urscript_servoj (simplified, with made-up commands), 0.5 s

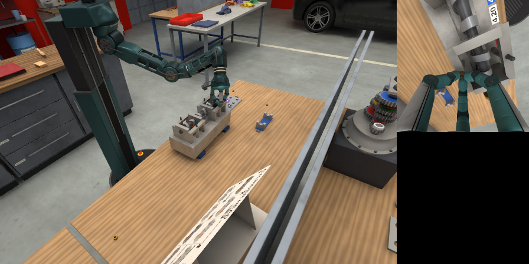R joints 4 58 62 -41 -105 -118, 643 -111 181, 1 0 -100, -14 99 0, 5, tips 0 -15 153, 10 6 151, -5 3 150. Torso joints 650. Base. Camera 690 -1065 799, -14 75 -65, 99 13 -6
servoj([0.0755, 1.0084, 1.0861, -0.7075, -1.8306, -2.0673])
rq_move(247)
set_thumb([0.000, -0.015, 0.153])
set_index([0.010, 0.006, 0.151])
set_middle([-0.005, 0.003, 0.150])
set_torso([0.650])
set_base([0.000, 0.000, 0.0000])

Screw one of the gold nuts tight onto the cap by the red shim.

servoj([0.0810, 1.0082, 1.0902, -0.7088, -1.8379, -2.0784])
rq_move(235)
set_thumb([0.000, -0.019, 0.153])
set_index([0.013, 0.007, 0.151])
set_middle([-0.008, 0.004, 0.151])
set_base([0.000, 0.000, -0.0008])
